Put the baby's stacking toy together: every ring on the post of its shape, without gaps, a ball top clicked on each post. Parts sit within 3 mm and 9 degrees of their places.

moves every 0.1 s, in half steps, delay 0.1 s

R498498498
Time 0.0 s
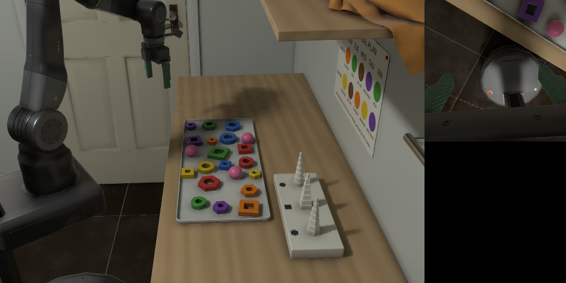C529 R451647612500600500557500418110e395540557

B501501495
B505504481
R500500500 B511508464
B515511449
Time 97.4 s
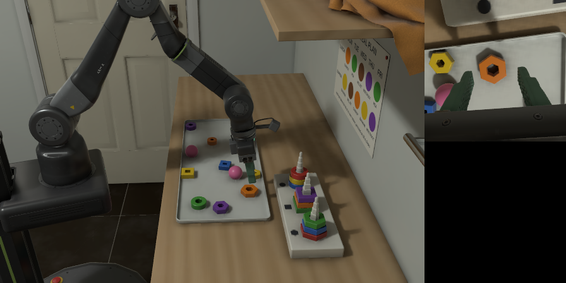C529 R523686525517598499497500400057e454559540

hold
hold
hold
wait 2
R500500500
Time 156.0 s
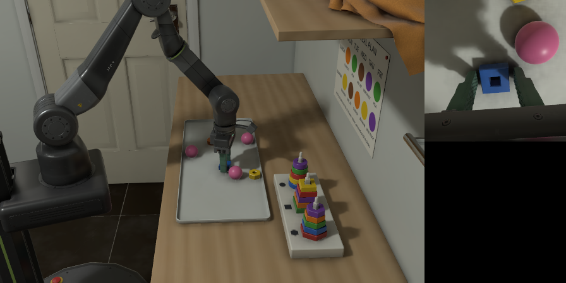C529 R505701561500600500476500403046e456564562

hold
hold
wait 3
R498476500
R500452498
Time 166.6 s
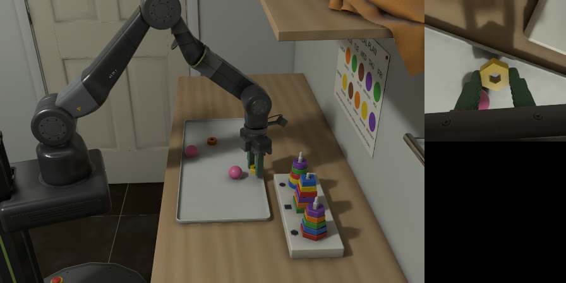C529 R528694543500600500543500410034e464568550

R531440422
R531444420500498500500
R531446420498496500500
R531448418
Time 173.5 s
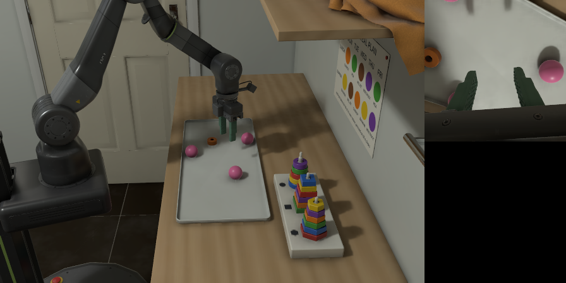C529 R507682577500600499550499413047e444556566

R454528588
R459522579
R471514558
R481508536
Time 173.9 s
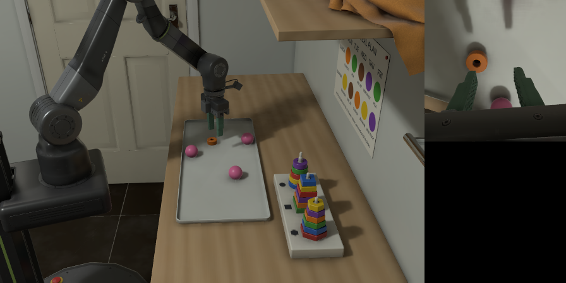C529 R497688596500600499550499413047e441558577

R491502515
hold
hold
hold
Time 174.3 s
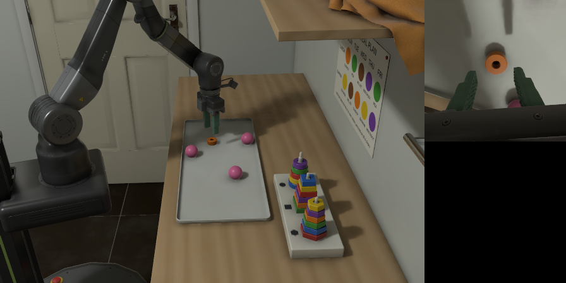C529 R495689601500600499550499413047e440559580

hold
hold
R500500498
R500500496
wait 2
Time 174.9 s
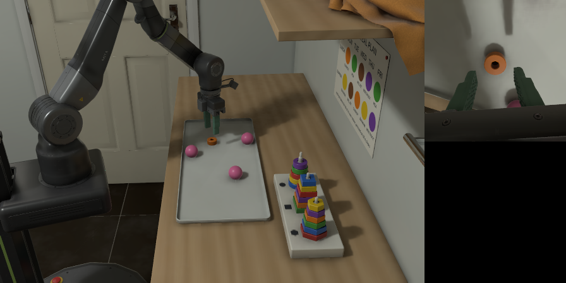C529 R495689601500600500550500413047e440559580

hold
R498524498
R498548498
R498552498
R498538498
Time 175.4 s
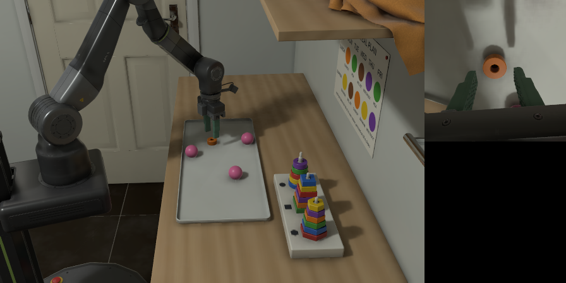C529 R495694601500600500550500413047e443562582

R498524498
R498514500
R498506500
hold
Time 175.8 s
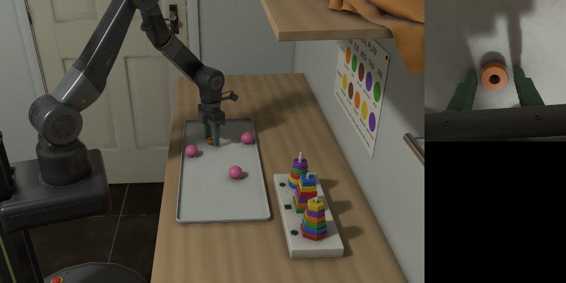C529 R495701601500600500550500413047e446565584

hold
R500500498500500500474
hold
hold
hold
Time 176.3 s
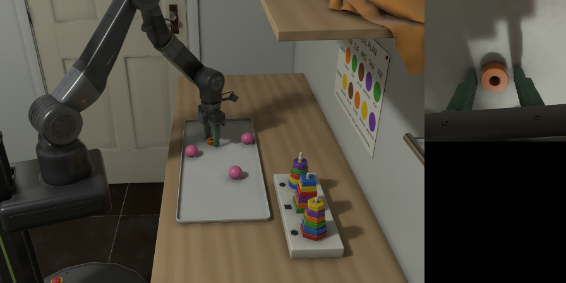C529 R495701601500600500550500413047e446566584

hold
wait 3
R501478494
R509458487
R527446462
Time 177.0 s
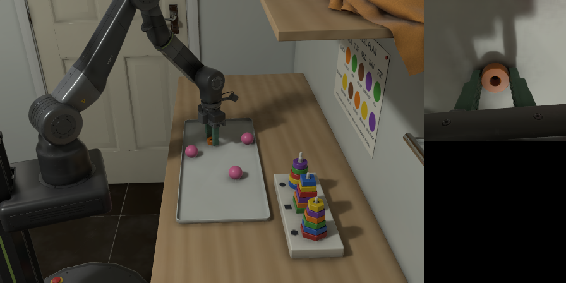C529 R495700601500600500550500413034e446565584

R547444442
R558448429
R559452425500502500500
R559456425
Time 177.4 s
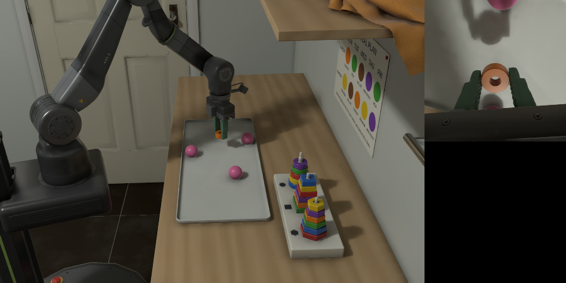C529 R504689590500600500550500413034e446560574

R561456425500502500500
R561460425500502500500
R561462425500504498500
R561462423
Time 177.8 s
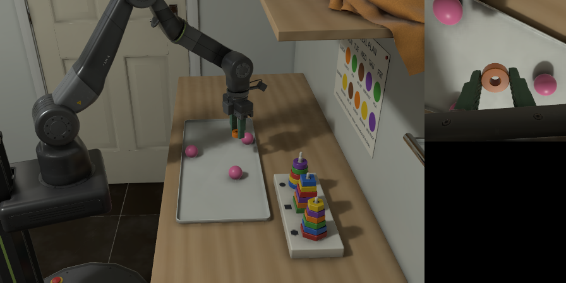C529 R518679574499600501548501412034e449559564

R563462423498502500500
R563464423498502500500
R563466423
R561468423500502500500
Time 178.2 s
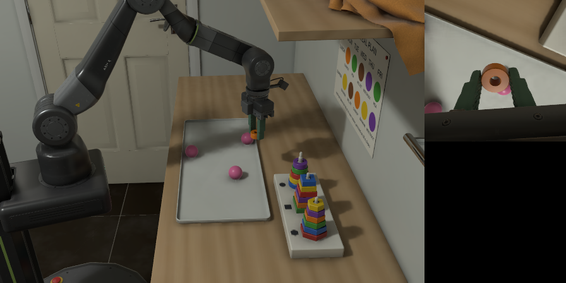C529 R531672557500600500547500411034e455561555

R563470423500504500500
R563472423
R563474423
R559480427500502498500
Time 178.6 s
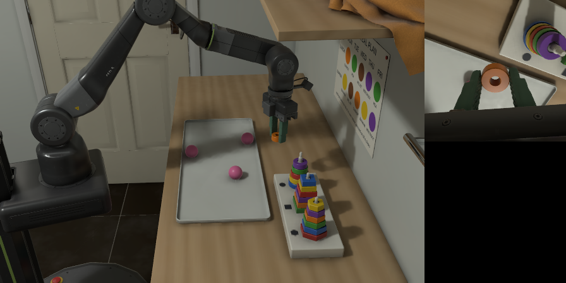C529 R545665541499600500545501411034e462566547

R552488436
R536494453498502500500
R523498472
R509500489
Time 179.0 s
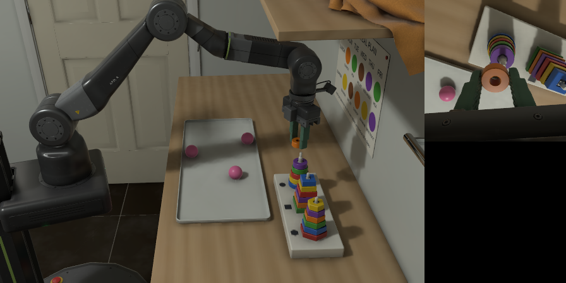C529 R557663527499600500544501410034e470574541

R500500496500500498500
R498498500
hold
hold
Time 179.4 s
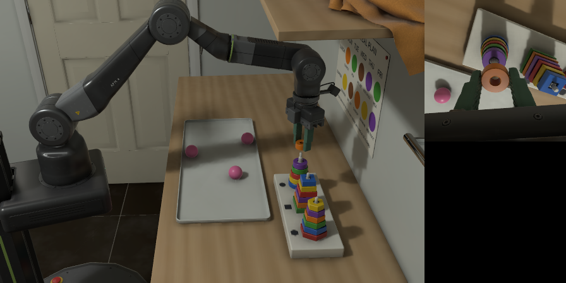C529 R558663525500600500544500410034e471576540

hold
R498498504
hold
R496498504
hold
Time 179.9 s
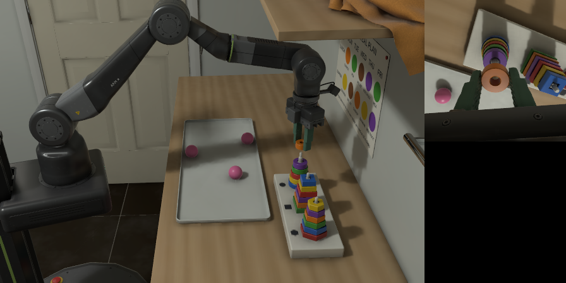C529 R558663525500600500544500410034e471576540

hold
hold
R498514500
R498532500
R498542502
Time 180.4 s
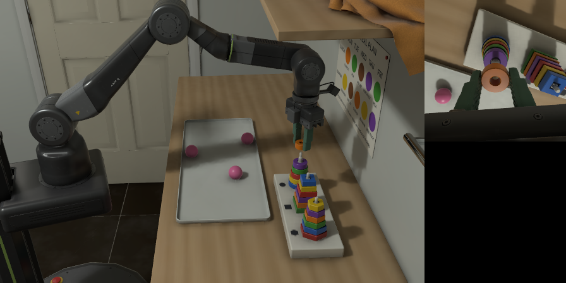C529 R558664525500600500544500410034e471576540

R498538502
R498528502
R498518500
R498514502
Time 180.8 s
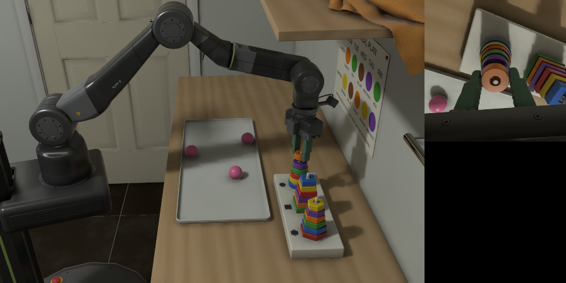C529 R558671525500600500544500410034e473579540

R498508502
hold
R498500502
hold
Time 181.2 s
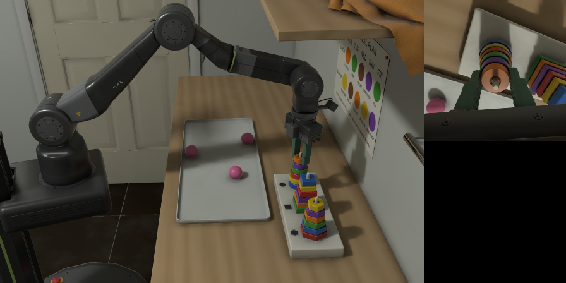C529 R558674525500600500544500410034e474579540

hold
R498498502500500500516
hold
hold
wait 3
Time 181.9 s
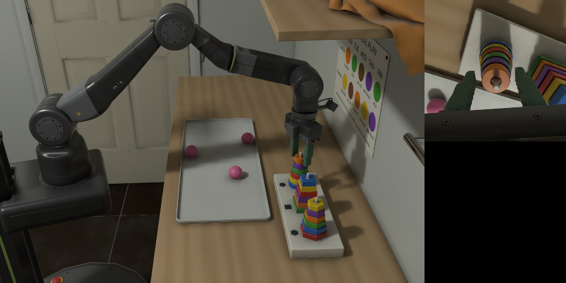C529 R558674526500600500544500410050e474579540

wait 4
R498498500
hold
hold
R496498500
hold
R498494500
R496474502
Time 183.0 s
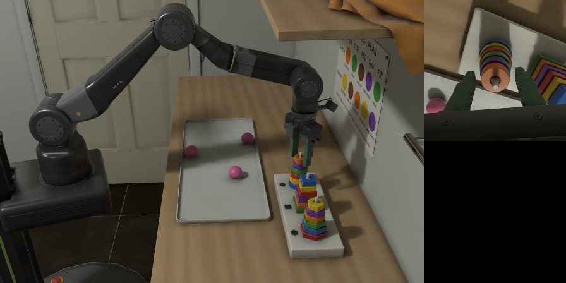C529 R558674525500600500544500410050e473579540

R490452505500502500500
R460442519500506500500
R429450534500512500500
R408472546500516500500
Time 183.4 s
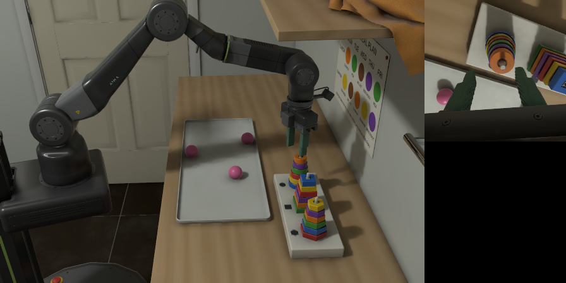C529 R553665528500600500541500409050e469574541

R399500549500520500506
R401526548500522502500
R404542546500520502500
R410556542500520500500
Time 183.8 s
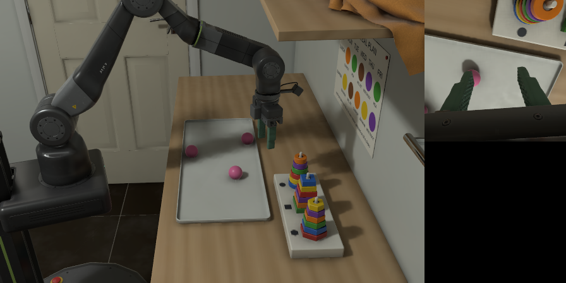C529 R532667538500600500527500404056e455560545

R418564539500520500500
R433570532500520500500
R450570524500516500500
R467556515502512500500
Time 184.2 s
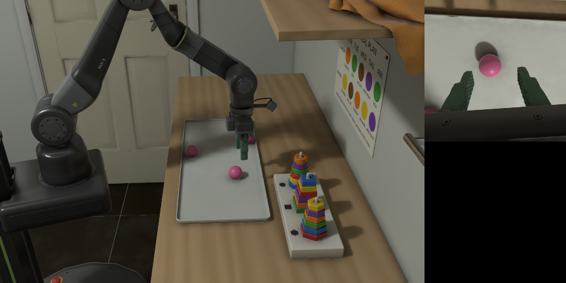C529 R516681546500600500512499401056e450557550

R481536508502508500500
R492516503
hold
R498500500
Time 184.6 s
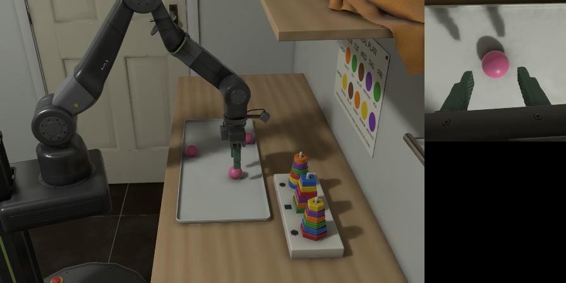C529 R513688547500600500508500400056e453559552

hold
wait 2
R498524500
R498548500
R498550500
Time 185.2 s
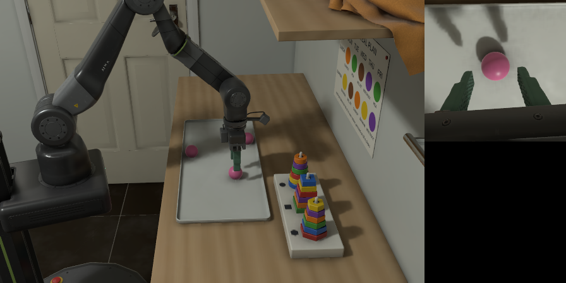C529 R513692547500600500508500400056e454560552

R498538500
R496524500
R498514500
R498506500
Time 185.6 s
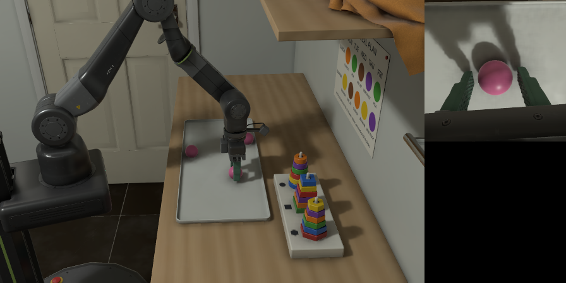C529 R513699547500600500508500400056e460565553

hold
hold
R500498500500500500474
hold
hold
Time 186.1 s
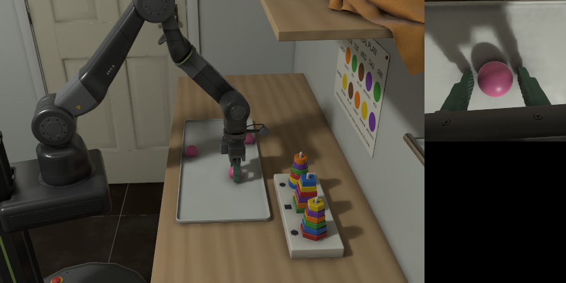C529 R513700547500600500508500400056e460565553

hold
hold
hold
R498476500
R504450498
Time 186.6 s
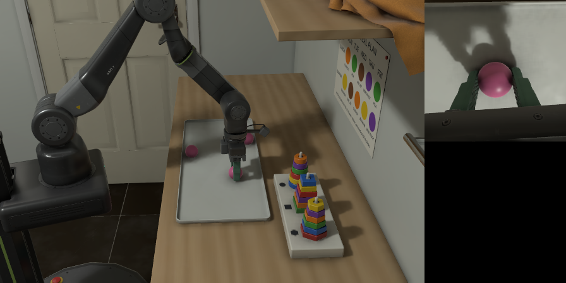C529 R513700547500600500508500400041e460565553

R523424488500504500500
R542412478500506500500
R561412469500506500500
R571420464500508500500
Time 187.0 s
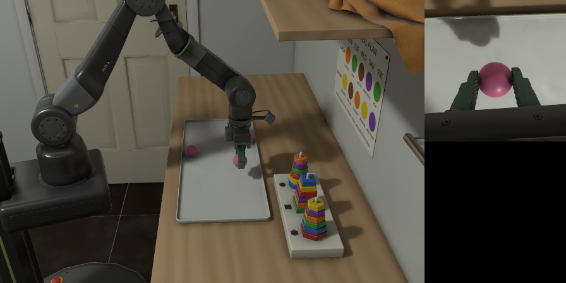C529 R518686545500600500505500400041e454560550

R580430463500508500500
R582438459498508500500
R586444457498508500500
R588450458500508500500
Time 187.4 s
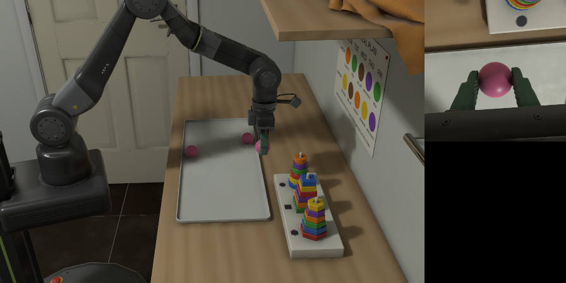C529 R535671537500600500500500400041e457562545

R584460459500508500500
R576472463500506498500
R555486473500504498500
R534496483
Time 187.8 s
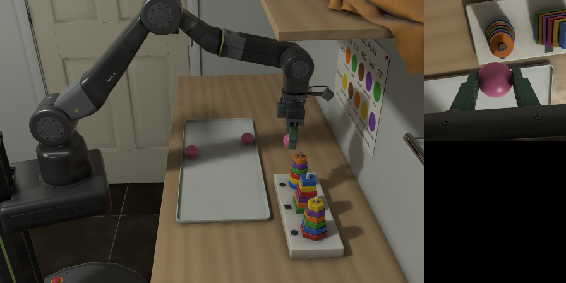C529 R553662528499600500494500400041e467571541

R515500493
R504500498
hold
hold
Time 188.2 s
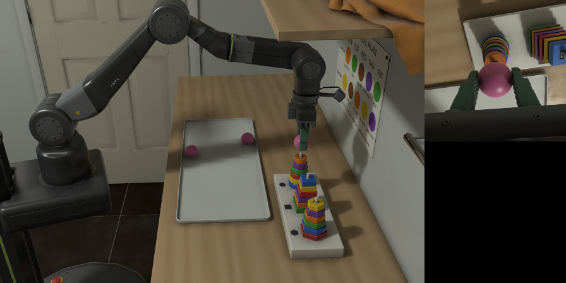C529 R558662525500600500493500400041e470575540

hold
R498502500
R498506500
R498510500500502500500
R498510502
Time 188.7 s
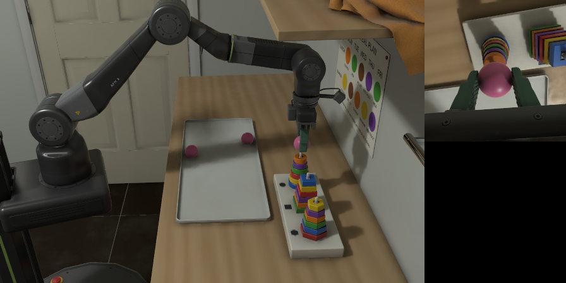C529 R558663525500600500493500400041e471576540

R498510502
R498510502
R498510500
R496508500
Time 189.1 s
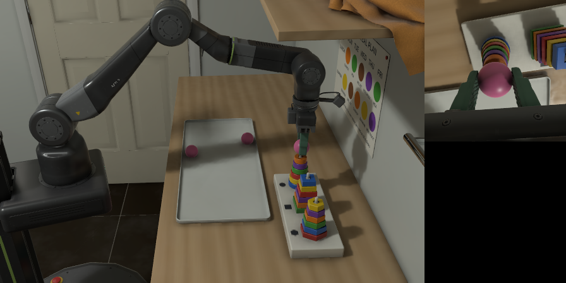C529 R558666525500600500492500400041e471577540

R496508500
R498508502
R500510502
R498510502
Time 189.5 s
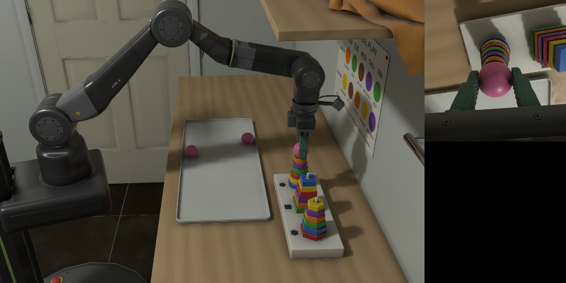C529 R558668525500600500492500400041e472577540

R498510500
R498512500
R498518500
R498522500
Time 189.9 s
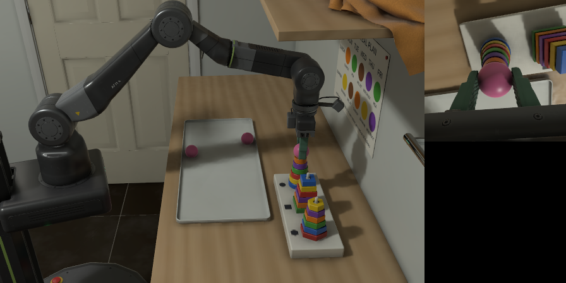C529 R558669525500600500492500400041e472578540

hold
R498522500
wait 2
R498508500
R498496502
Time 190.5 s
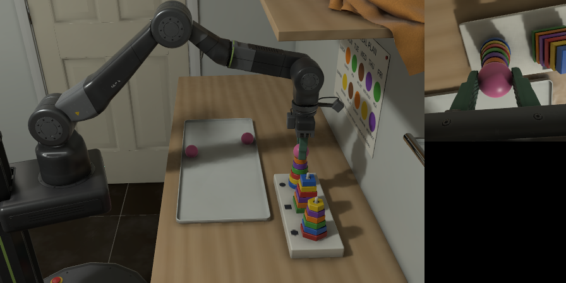C529 R558669525500600500492500400041e473578540

R498494500
hold
R498492500
hold
R498498500
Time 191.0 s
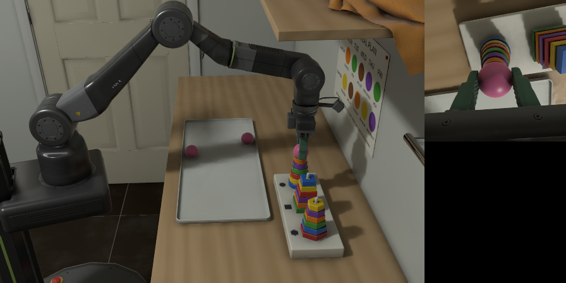C529 R558669525500600500492500400041e472578540

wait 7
R498498500500500500518
hold
hold
hold
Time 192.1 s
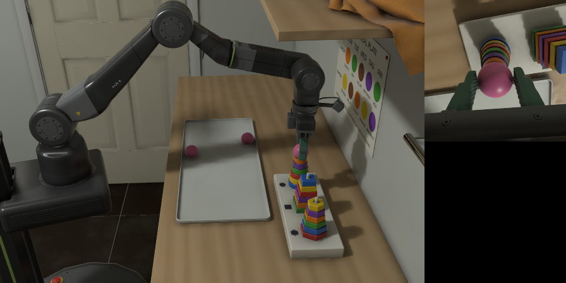C529 R558669525500600500492500400047e472578540

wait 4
R498498504
hold
hold
hold
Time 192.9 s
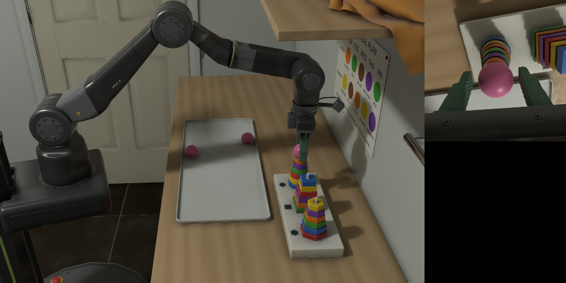C529 R558669525500600500492500400059e472578540

R496474502
R493450505
R485436529
R475440558
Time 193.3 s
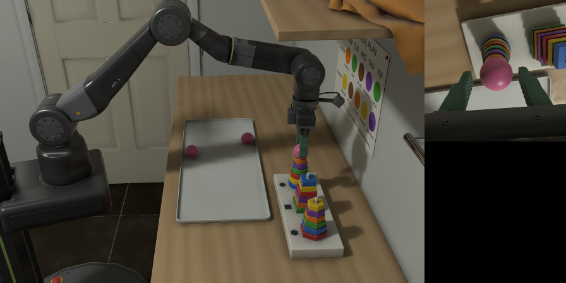C529 R558664526500600500492500400059e471576540

R465468581
R460500591500500500497
R460522595
R460530593500502500500
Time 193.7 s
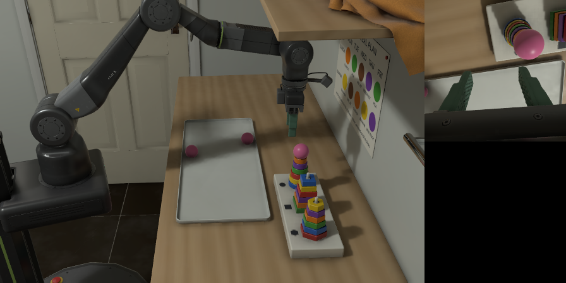C529 R551658541500600500492500400059e464568547

R458538591
R460542589
R460544587
R462546585
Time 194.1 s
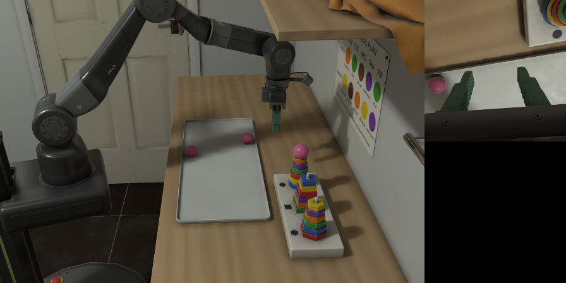C529 R543666561500600500491500400056e460566557

R462548585500502500500
R462550585
R463550583
R463550581502502500500
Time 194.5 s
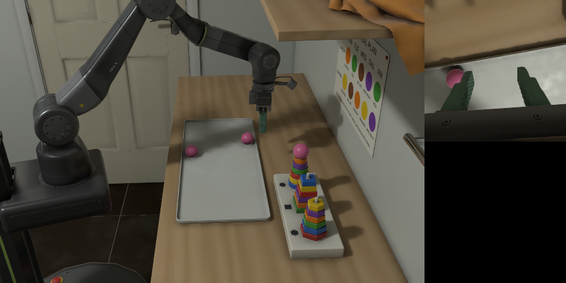C529 R536675577500600499490499400056e458568567

R465546577
R470538568
R476526550
R483514533
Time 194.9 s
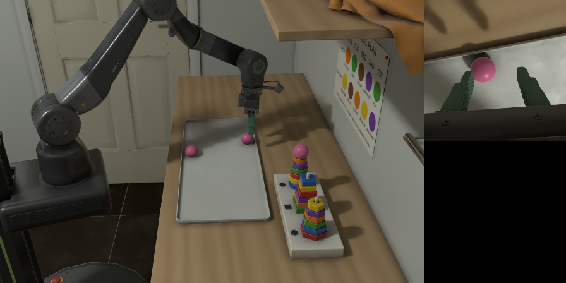C529 R528686596500600500489500401056e457571577

R491504515
hold
hold
hold
hold
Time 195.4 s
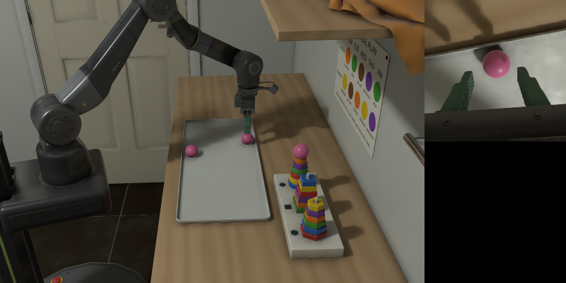C529 R526689601500600500490500401056e457572579

R500498496
R501498494
hold
hold
hold
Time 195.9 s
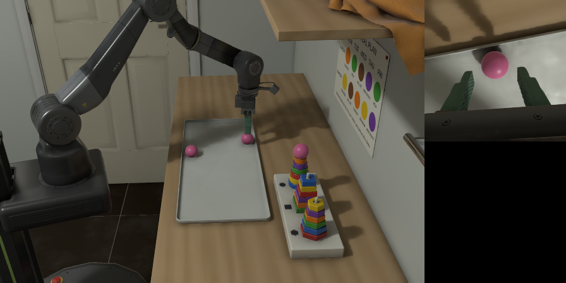C529 R527688600500600500490500401056e457572579

R498524500
R496548498
R496552498
R498538498
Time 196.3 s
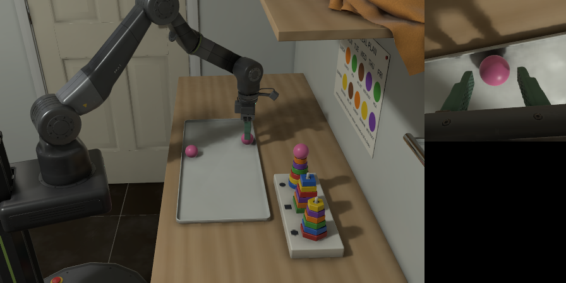C529 R526695600499600500490500401056e459575580

R498524500
R500514500
R500506500
R498502498
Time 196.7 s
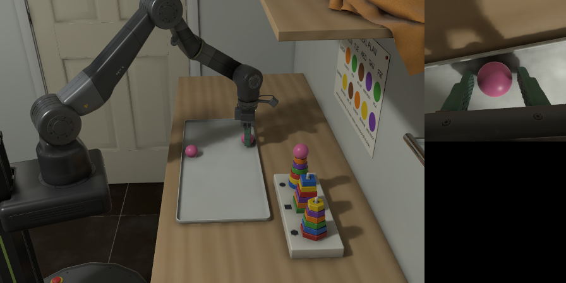C529 R526700600500600500490500401056e461578582

hold
R498498498500500500474
hold
hold
hold
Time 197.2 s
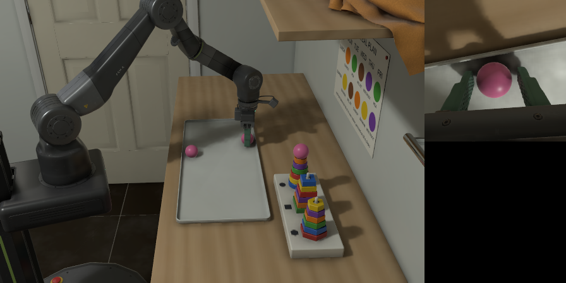C529 R526700600500600500490500401056e461578582

hold
hold
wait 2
R500476498
R501452490
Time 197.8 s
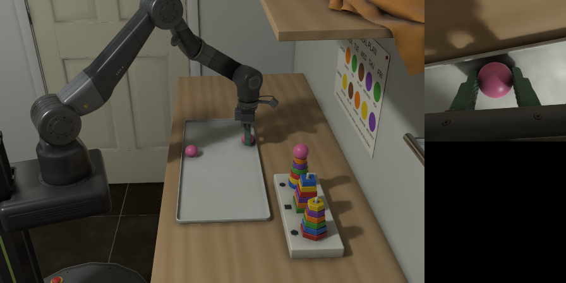C529 R526700600499600500490500401042e461578582

R509430467
R515422443500502500500
R523422426
R525430418500502500500
